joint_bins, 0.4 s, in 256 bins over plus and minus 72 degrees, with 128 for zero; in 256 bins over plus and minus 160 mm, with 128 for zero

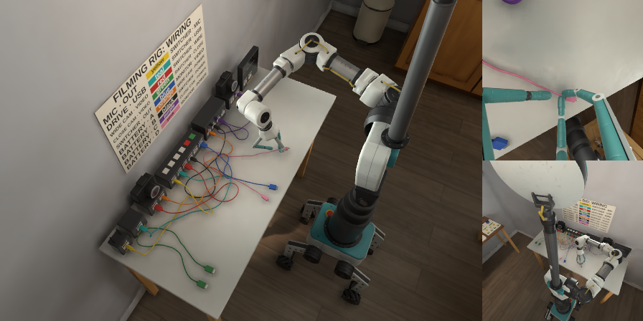R joints 105 19 -107 95 -72 93 35, 414 -22 25, -29 -23 -93, -73 -58 37, 15, tips 0 -29 167, 6 1 199, -7 1 199. Torso joints 247. Base. Camera 146 858 1367, 25 -47 -85, -88 -47 0

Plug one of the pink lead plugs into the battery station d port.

136 124 132 142 119 136 88 41 128 128 128 128 128 128 128 128 128 128 128 128 128
